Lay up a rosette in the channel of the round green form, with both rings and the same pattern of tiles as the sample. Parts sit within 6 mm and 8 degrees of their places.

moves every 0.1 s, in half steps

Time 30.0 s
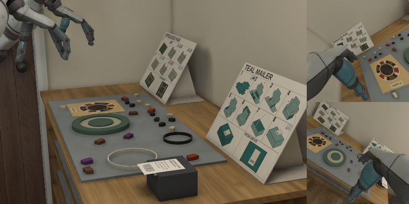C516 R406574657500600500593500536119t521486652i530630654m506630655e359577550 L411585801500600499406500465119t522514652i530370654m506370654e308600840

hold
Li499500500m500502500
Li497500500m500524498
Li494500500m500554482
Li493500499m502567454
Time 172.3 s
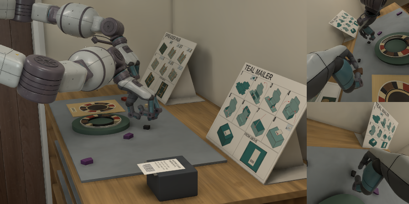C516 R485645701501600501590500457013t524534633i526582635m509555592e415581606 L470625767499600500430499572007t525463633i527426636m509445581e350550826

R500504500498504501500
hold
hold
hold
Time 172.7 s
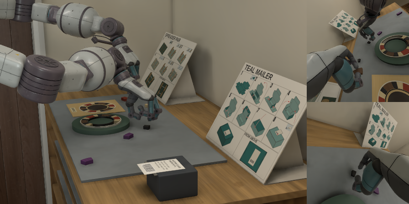C516 R485645701501600500590500456013t524534633i526582635m509555592e415582607 L470625767499600500430499572007t525463633i527426636m509445581e350550826

R505512505500490500500
R512524507498484501500
R512530507499484502500
R508524506500488500500
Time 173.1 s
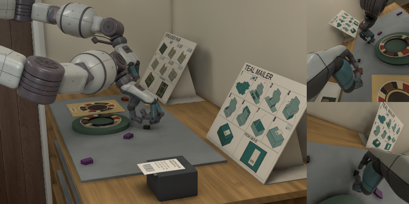C516 R487650702499600499593500464013t524534633i526582635m509555592e414582607 L470625767499600500430499572007t525463633i527426636m509445581e350550826

R505516503
R501512502
hold
hold
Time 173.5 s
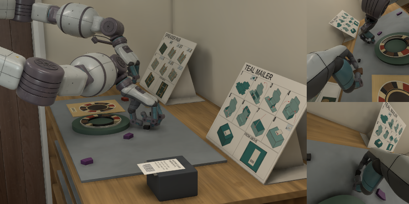C516 R487652703500600500594500466013t524534633i526582635m509555592e414584607 L470625767499600500430499572007t525463633i527426636m509445581e350550826

hold
R502500499t499502500i500498500
R502502499501500502500t500505500i501495500
hold
Ri501495500
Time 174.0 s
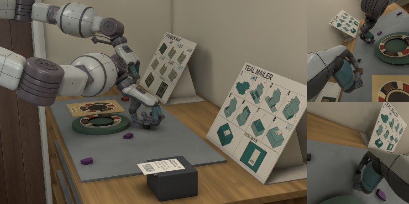C516 R487652703499600500594501466007t524538633i527577635m509555592e414584607 L470625767499600500430499572007t525463633i527426636m509445581e350550826

Ri501495500
Ri500495500
Rt500498499i500499499
Rt500501498i500498498m500500497
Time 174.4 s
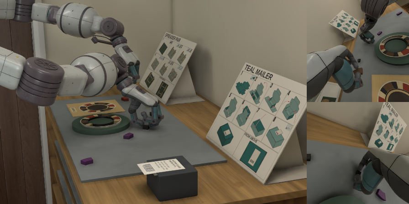C516 R487652703499600500594501466007t524537633i527575635m509555592e414584607 L470625767499600500430499572007t525463633i527426636m509445581e350550826

Rm500499496
R500496500t500504499i500497499
R500482500m500500496
R498464501m500500496e506480492
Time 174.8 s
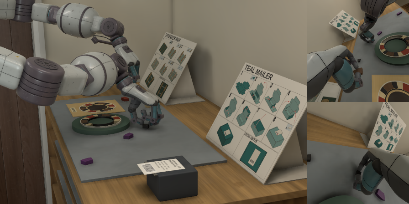C516 R487650703499600500594500466006t524538633i527575635m509554587e414583607 L470625767499600500430499572007t525463633i527426636m509445581e350550826

R485452504502502501500i501496499m500500496e508476490
R460448507503504503500m500500496
R421462514503506510500
R394478521504510513500t501504499m500501497e495514495
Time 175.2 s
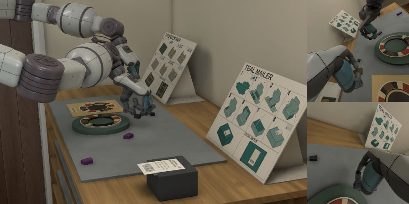C516 R476641705496600502593505463006t524537633i527574636m509554583e415580604 L470625767499600500430499572007t525463633i527426636m509445581e350550826

R392500523504510515500e492524500
R412516518503508512500e490526503
R439522513501506510500
R461518509
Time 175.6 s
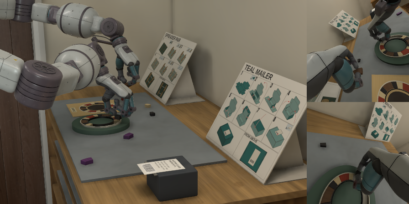C516 R460643708490599505590512458006t524538633i527574636m509555581e413585605 L470625767499600500430499572007t525463633i527426636m509445581e350550826

R483508505
R494504500501500502500
hold
hold
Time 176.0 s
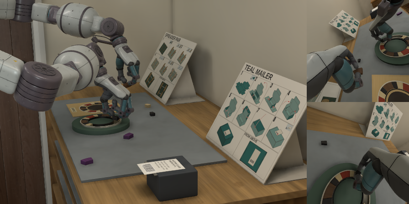C516 R459644709489599505590513458006t524538633i527574636m509555581e412586605 L470625767499600500430499572007t525463633i527426636m509445581e350550826

hold
R498502501501496502500
R498502501502488501500
R498504501502486501500
R498506501
